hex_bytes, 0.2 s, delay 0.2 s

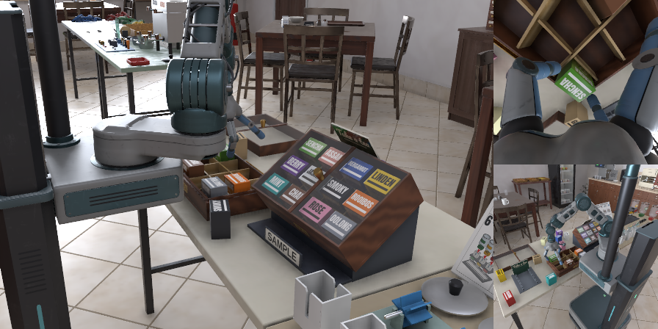R -65 515 1439, 1 100 0, -44 0 90, 75, tips 0 -48 157, 126 0 136, 0 47 157, -126 0 136. Base. Camera 594, 0 37 93, 100 -1 0

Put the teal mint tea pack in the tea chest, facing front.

7FD8037848008008008D8800800800800800800800800800800800800800800800
